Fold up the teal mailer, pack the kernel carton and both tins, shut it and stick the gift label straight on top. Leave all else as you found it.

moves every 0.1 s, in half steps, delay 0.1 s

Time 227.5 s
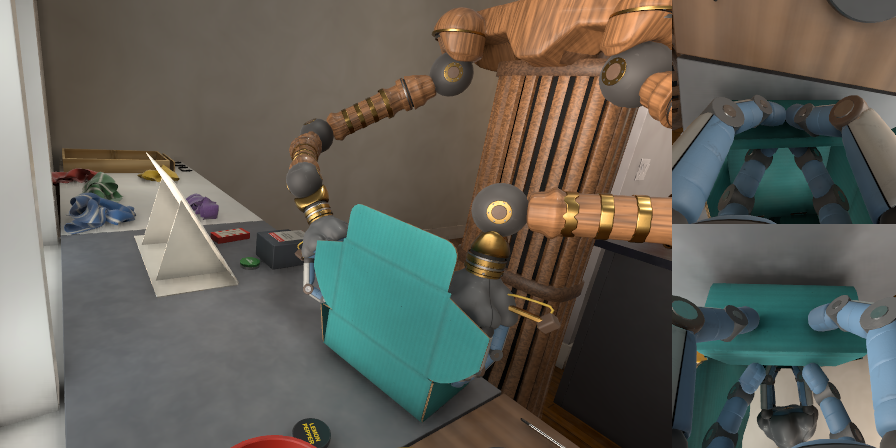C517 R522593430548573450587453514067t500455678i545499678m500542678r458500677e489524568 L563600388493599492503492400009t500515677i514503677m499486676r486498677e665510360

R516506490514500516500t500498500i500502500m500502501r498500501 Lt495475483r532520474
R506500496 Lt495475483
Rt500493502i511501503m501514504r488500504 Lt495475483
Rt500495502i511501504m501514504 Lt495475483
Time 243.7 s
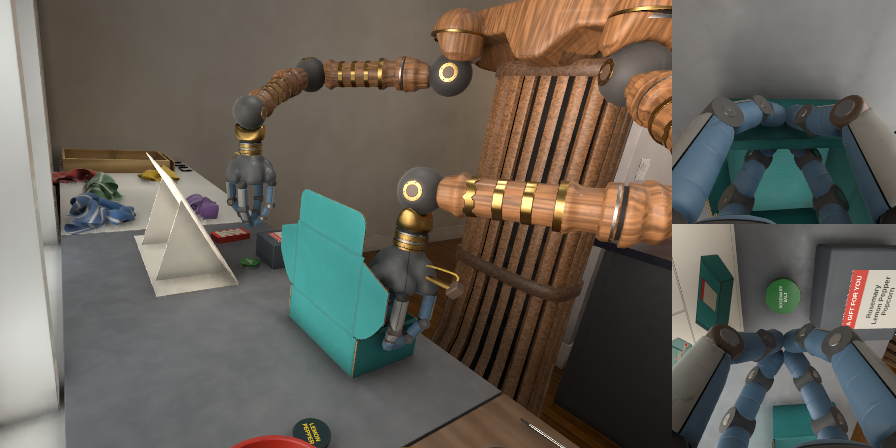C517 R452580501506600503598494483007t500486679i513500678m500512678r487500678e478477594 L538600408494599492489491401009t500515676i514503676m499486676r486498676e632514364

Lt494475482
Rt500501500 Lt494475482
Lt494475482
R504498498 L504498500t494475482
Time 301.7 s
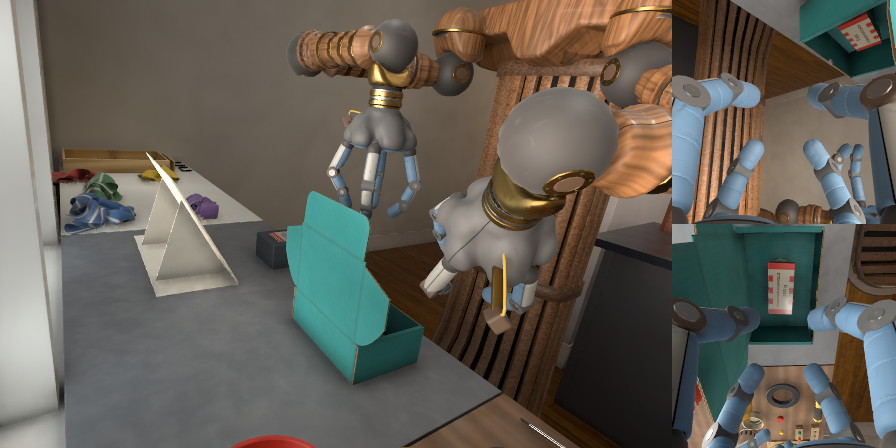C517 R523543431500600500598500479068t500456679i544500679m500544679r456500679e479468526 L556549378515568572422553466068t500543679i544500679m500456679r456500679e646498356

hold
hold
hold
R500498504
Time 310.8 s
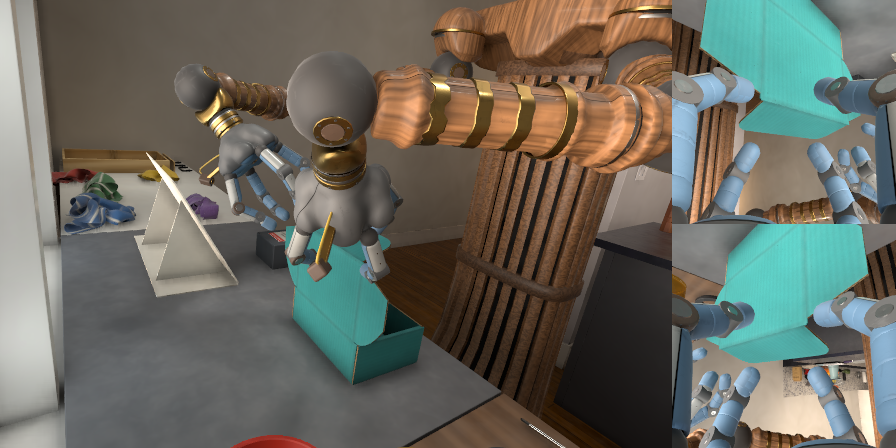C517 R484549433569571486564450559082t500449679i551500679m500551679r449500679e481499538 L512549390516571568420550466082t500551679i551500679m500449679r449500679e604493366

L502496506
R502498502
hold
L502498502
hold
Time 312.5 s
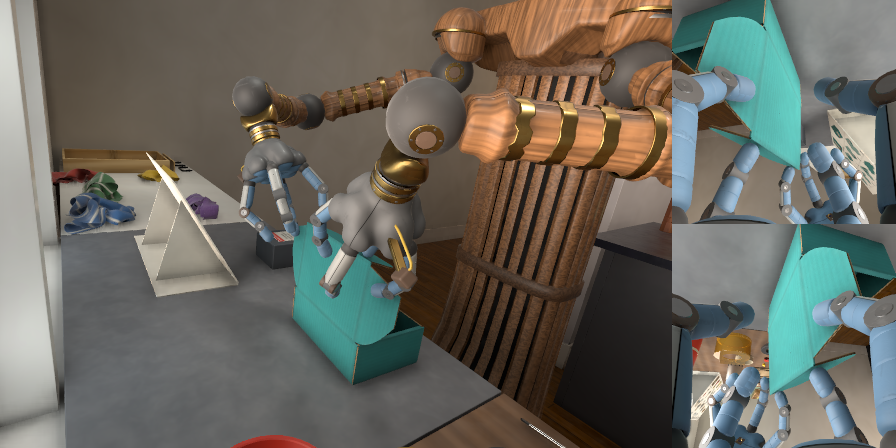C517 R486560437540585465592462514085t500449679i551499679m501554679r449500679e480506563 L515559391486584552448538423084t500551679i551501679m500448679r449500679e630496358

R512502514498546498500m498495499 L518500506502452502500i500497500m499503499
R516502510498546500500i501503500m498494499e512516542 L516500512502456500500e556510498
R518502506498542500500e508512530 L512500514502460500500i500496501m498503500e542504500
R518502502500536500500i501505500m497495499 L508500518502464502500i501494501m498503500e534506500
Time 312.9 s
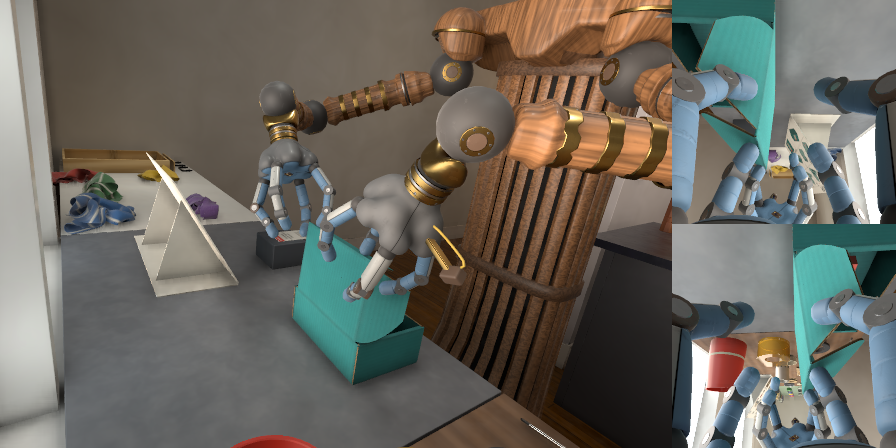C517 R488560439524584451590462479083t500449679i551496679m501552679r449500679e483510576 L518559392467584543480538410083t500551679i551505679m501448679r449500679e645499356

R518502496500530500500i501506500 L506500520502470500500
R518504492500524500500i501507500m496496500 L500502522500478500500i502492500
R514504492500516500500i501508500 L498502520500484500500i502491500
R512504492502510500500i501509500m497499501 L496502518500490500500i502490500
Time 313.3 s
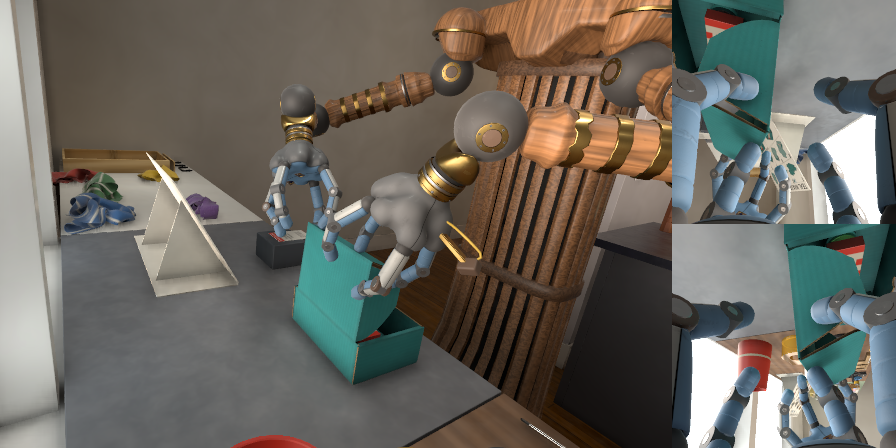C517 R491560439515584447585461463080t500449679i551496678m500549678r449500679e484513580 L519559394459584536497538408081t500551679i550505679m500450678r449500679e652499356

R508504492 L496502512i501491500
Ri501507501m499502502 Li500493500
R502504498500502502500m500503502 L500500506m500499501
hold
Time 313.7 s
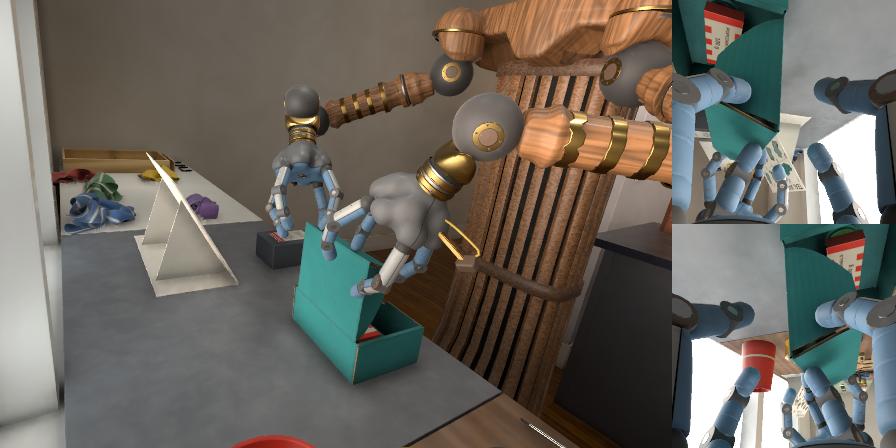C517 R492560438514584447583461460079t500449679i551501678m498548678r449500679e484513579 L518560396458584534501538408080t500551679i552497679m499451678r449500679e652499356

Ri500503500m501503501 Li499497500m501499500
Ri500502500 Li499498500m501499500
Rm502502501 Li498499500
Ri499501500 Li498500500m501499500
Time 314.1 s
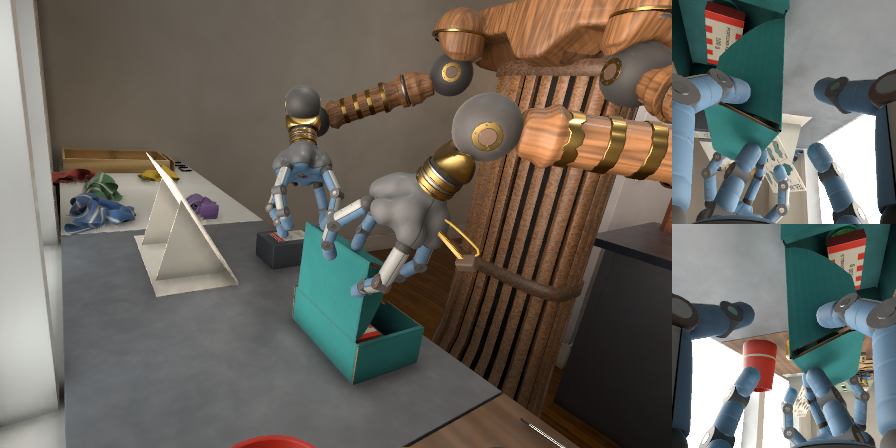C517 R492560438513584447583461459082t500449679i552503679m498551679r449500679e485514579 L518560397458584534501538408082t500551679i553497679m499450679r449500679e652499356

R502502500498504500500i499500500m502501501 L502500500502496502500
R498502510484520498500m502501500 L510498490510478514500i497501500
R494500520470538496500i499500500 L520496482516458526500
R496498524476550500500i499500500m502499499 L524494486512446522500i498501500
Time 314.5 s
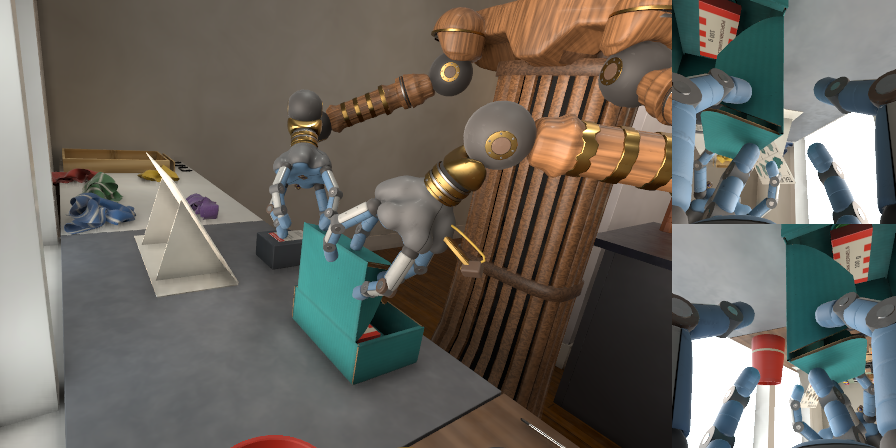C517 R491560438509579439578456454085t500449679i551502679m499553680r449500679e487517582 L519560394449579533508543410083t500551679i551498679m500448679r449500679e656503357

R498496522490556502500m502498499 L522496492504442510500
R500500518500554502500 L516500496500448502500i498500500
R502506514506544500500m500498500 L514504498498456498500
R510510512504520502500m499499500 L514506506496480498500i500499500e504514508
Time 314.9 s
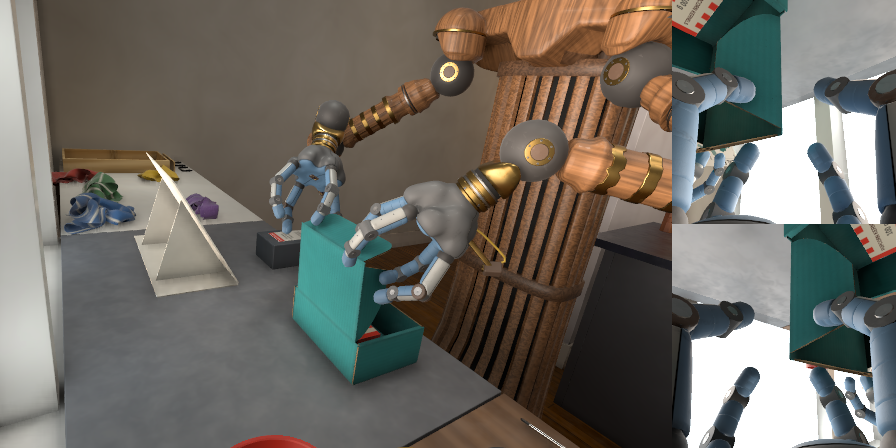C517 R490559442486574434559453434083t500449679i551500679m501552679r449500679e499533590 L523559392435574515535547419083t500551679i550500679m500448679r449500679e671514363

R520514512502494504500m499498500 L518510516496506500500m500501500
R528518516494480508500 L526516522496520508500i502498500
R534522520486476510500i502502500m503497500 L532520528498524518500
R538528522480472512500 L534526530500528524500i503498500m504502500
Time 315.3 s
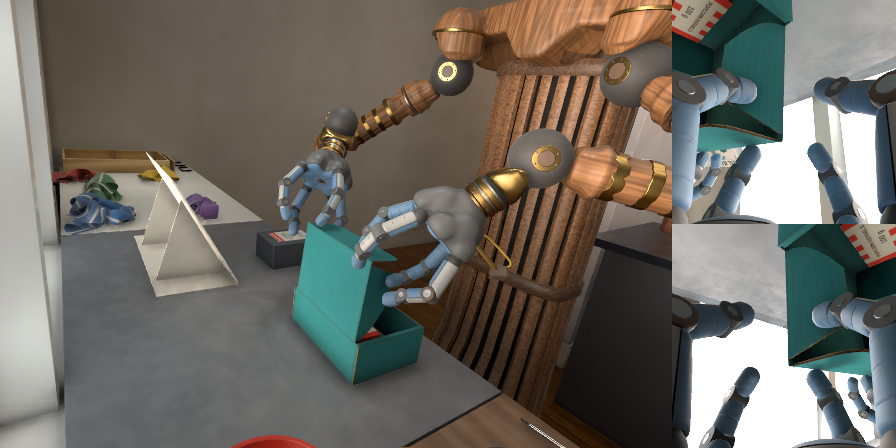C517 R494561445484571432560452436083t500449679i549500679m497552679r449500679e502536593 L527561395432572513533547418083t500551679i549501679m497448679r449500679e676516365

R538532520478468512500i503502500m505497500 L534530530500532526500
R534536516482464510500i503502501m505498500 L528532526498536522500i503497500m504502500
R528538514486462508500m504498500 L522532522498536516500e512456482
R522536510492464506500 L516532516498536512500i502498500m502501500e494464480
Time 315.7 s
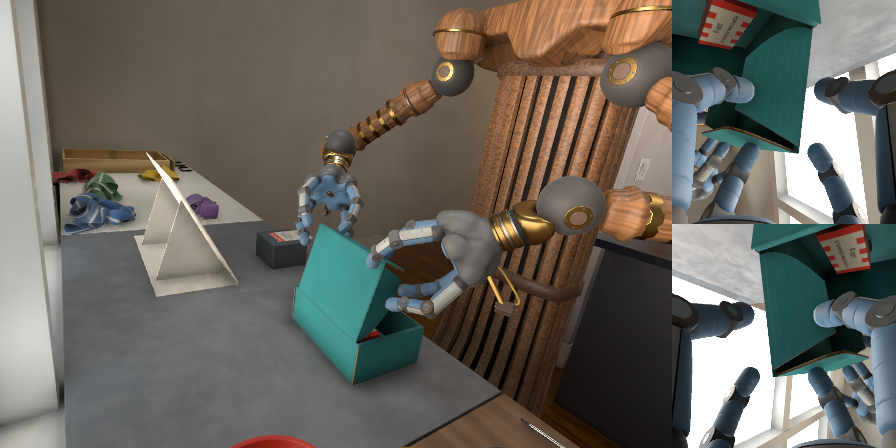C517 R503566448497559419577450461082t500449679i551500679m500551679r449500679e510536608 L534566401425559531504550414082t500551679i551499678m501449679r449500679e689516369

R518532508494466504500e440416506 L514528514498532508500i500501500e488494492
R510518506498478504500i499499499e452434498 L510516510498520504500m500500501e490510500
R502506506500492502500 L506504506500508502500m499500500e492506500
L504498504e494500498
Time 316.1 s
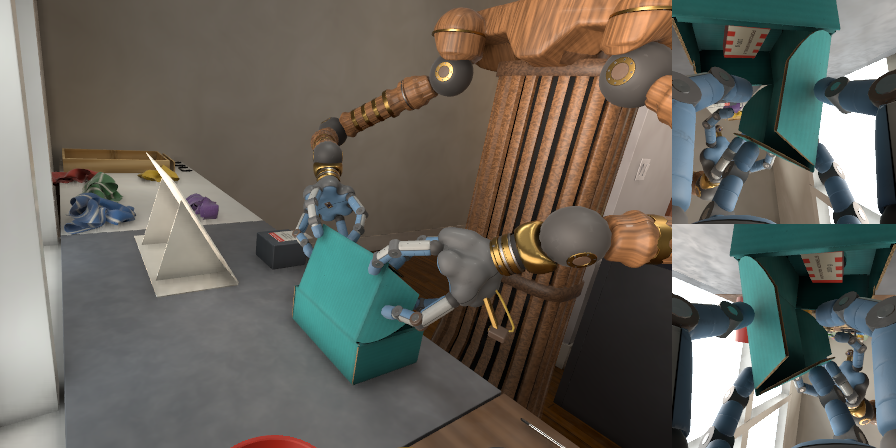C517 R506571449511555417584451478082t500449679i551501679m501551679r448500679e501523612 L536571404429555544485549414082t500551679i552499679m502449679r449500679e689513367

Ri500499500 Le494500498
Rm500498499 Lm499500500
Rr502501500
R500498502 L502498500
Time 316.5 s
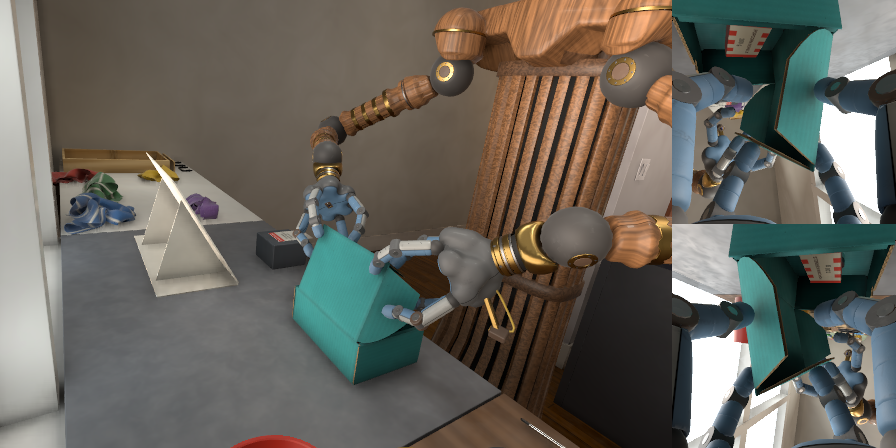C517 R507571449511555417584451478082t500449679i551500679m501551679r448500679e501522611 L536571404429555544485549414082t500551679i552500679m501450679r448500679e688513367

R494488516m500498499 L512488490
R486476534 L524474476
R478460542504500500500m499498500 L528460466498500496500
R472448540508500500500r502500500 L526450462496500492500r502500499
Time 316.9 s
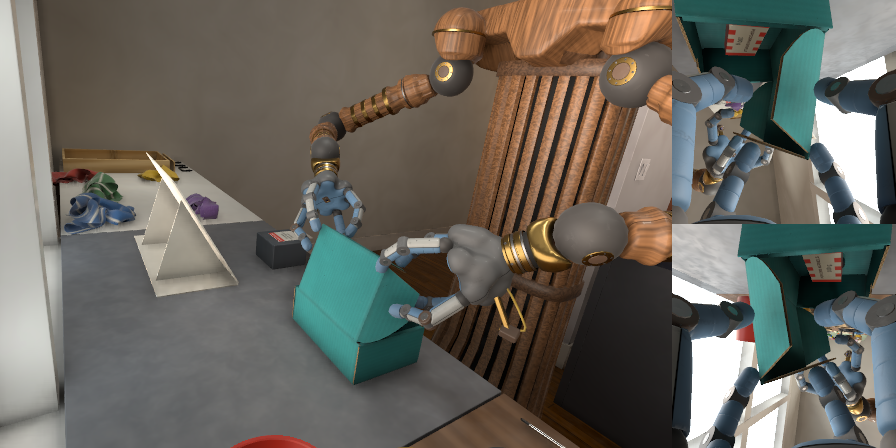C517 R504568454511556418584451478082t500449679i551500679m501550678r449500679e500518615 L539568400430556544485549414082t500551679i552500679m500449679r448500679e691512368

R464436534514500500500m499500500r500499500 L518438456494498488500e498426470
R456428526520502500500r499500500 L506428450492498482500r501500500e480402458
R446430504528502500500m500501500r499500500 L482428450490498474500r499500501e440380446
R438440476536502500500 L456438454486496466500e400370443
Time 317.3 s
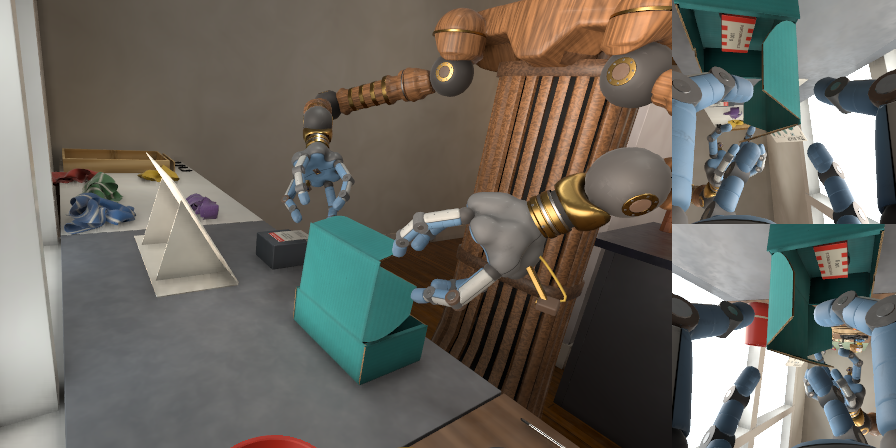C517 R496554461510566425584454471081t500449679i551500679m500550678r449500679e494500618 L542554390436566540492546412082t500551679i552500679m500449679r450500679e692496362

R436454448540504500500 L430456460484496462500r499500500e360372449
R440472432540504502500 L414472473484496464500
R460502428530502502500 L418502491486496474500e356432481
R482530434518502502500 L432532508490496484500e384474493
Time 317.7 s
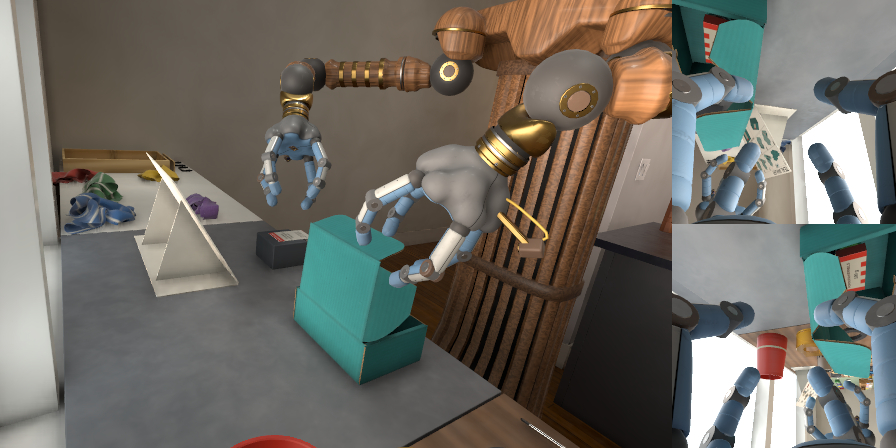C517 R482547450509584447583464457081t500449679i551500679m500550678r449500679e479477595 L526547382455584530505537407082t500551679i552500679m500449679r449500679e665470352

R498528462508502502500 L464530514494498492500
R504510490 L492508510
hold
hold
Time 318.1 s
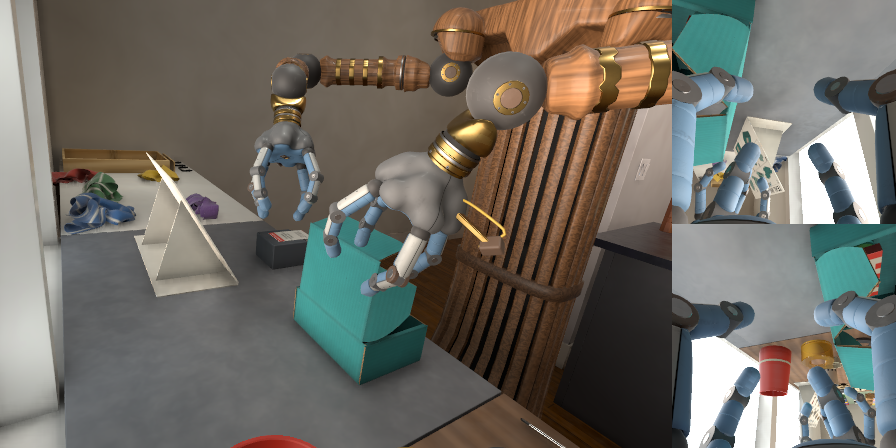C517 R480552442508587452583467454081t500449679i551500679m500550678r449500679e475475580 L519552383459587527508533406082t500551679i552500679m500449679r449500679e650466351

hold
hold
R498502498 L498502500
R500502498 L498504500
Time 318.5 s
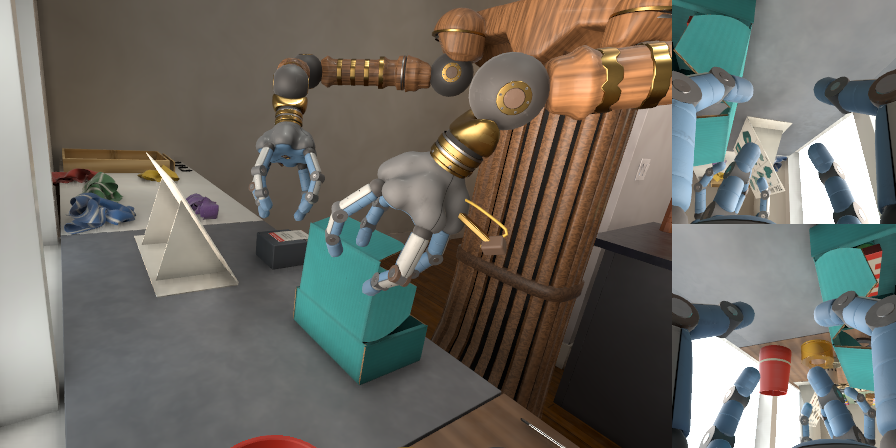C517 R480552443508587451583467454081t500449679i551500679m500550678r449500679e475476581 L520552383459587527508533406082t500551679i552500679m500449679r449500679e650467351

L500502500
R502498502
hold
hold
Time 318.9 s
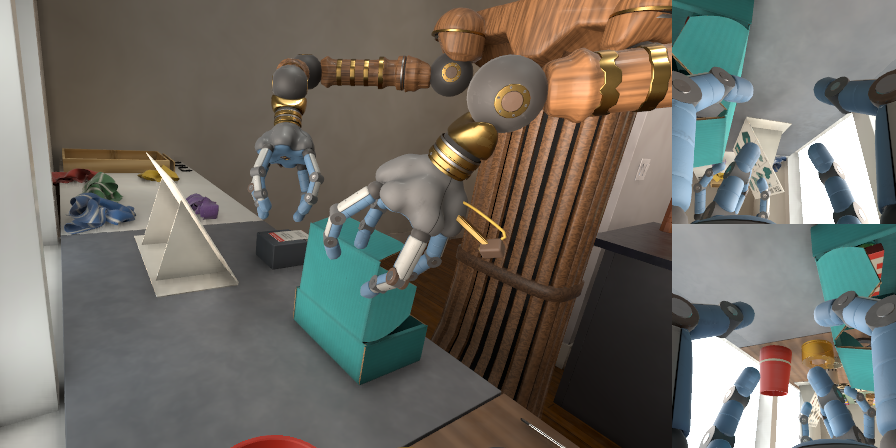C517 R480553442508587451583467454081t500449679i551500679m500550678r449500679e475476580 L519552383459587527508533406082t500551679i552500679m500449679r449500679e650467351

R510520498502506500500 L518518508500484498500
R520538494504512498500e498512476 L534538516500468496500
R522540492504514500500 L526538520500472498500
R518528496502512500500 L510530520500484498500
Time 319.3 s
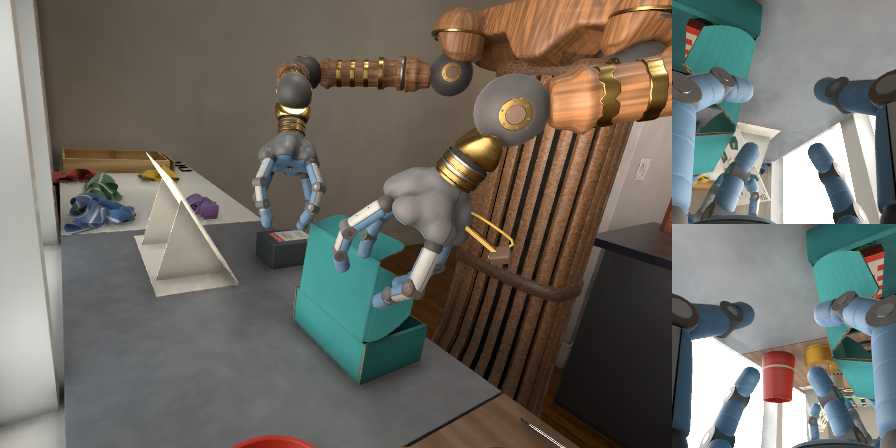C517 R482557441507588453580467451081t500449679i551500679m500550678r449500679e475477578 L523557384458588522520533408082t500551679i552500679m500449679r449500679e652466351

R522518500500506500500 L506518522500494500500
R524508506496502502500 L512506526500498504500
R528504512494508502500 L518502526498492506500e510502500
R530502514494514502500 L522502526500486506500e514502500
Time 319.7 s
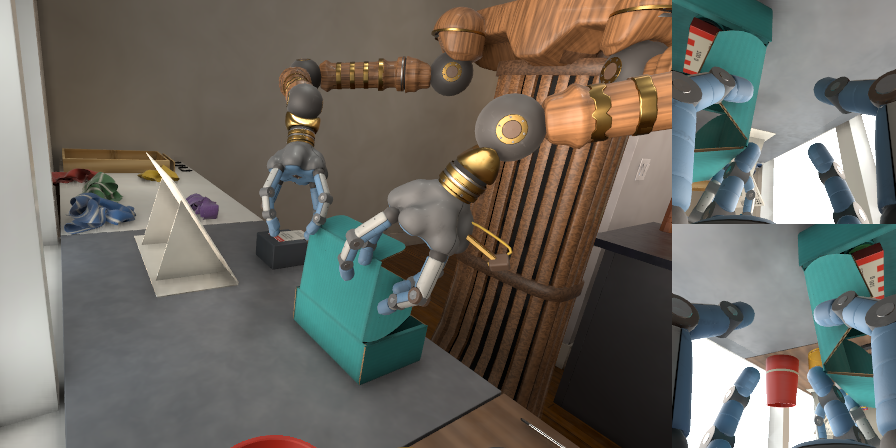C517 R487562441503587452577467446081t500449679i551500679m500550678r449500679e475480577 L525562388455587518527533410082t500551679i552500679m500449679r449500679e653467351

R530504516490518502500 L524504526502482510500
R530506516486518502500 L524508526502482514500
R532508512484514502500e514546530 L520508528502486514500i500500501
R530508510486510502500i500502501e516548526 L516508528502490514500i500499501
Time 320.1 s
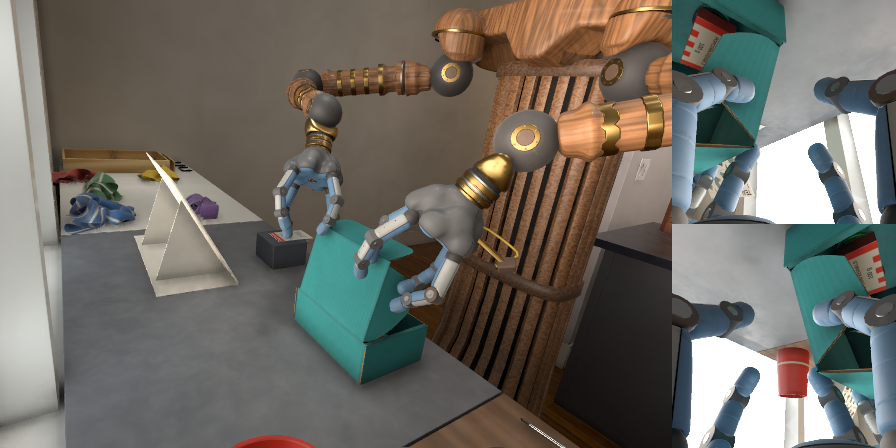C517 R492563443496584446571464439081t500449679i551499678m500550678r449500679e477487583 L529563393447584513535536413082t500551679i550501678m500449679r449500679e660470351

R526508506488506502500e516548518 L512508526502494514500
R524508504488502502500i502503501e514540518 L510508524500498512500i501497501m500499500
R524510506486494504500 L512510522500506514500i502497501m501499500
R524516512484488506500i503504501 L516514522500512516500i503497501
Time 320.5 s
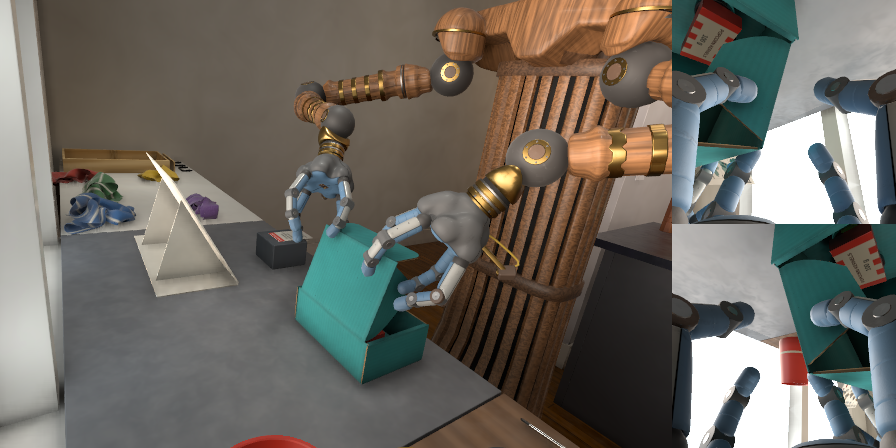C517 R498565444492578438570460441081t500449679i549498679m500550678r449500679e480496589 L532564398438578512534540415082t500551679i549502679m499450679r449500679e669481353

R526520516482482506500m500501501 L522518522500518518500i503496500
R528524518480478504500i503505501 L524524522500522520500
R524526516482474504500 L522528520502526520500
R522528514484472504500 L518528520502528516500m502499500
